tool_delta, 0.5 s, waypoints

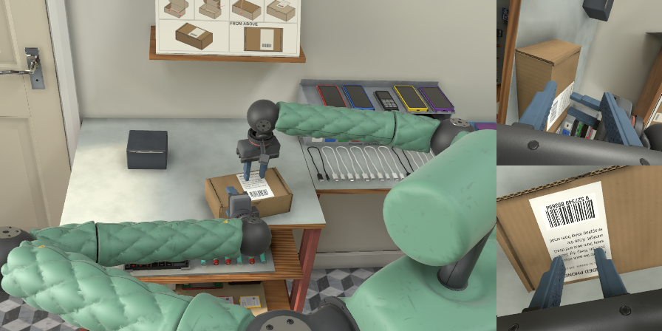R 97 966 1212, -3 100 7, -94 0 -34, 36. L 31 929 1047, -23 33 92, -8 -94 32, 53. Base. Camera 1062, 5 61 79, 100 -8 0

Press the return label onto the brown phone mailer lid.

R520501513500500500500 L608521489521493503507 B500500500
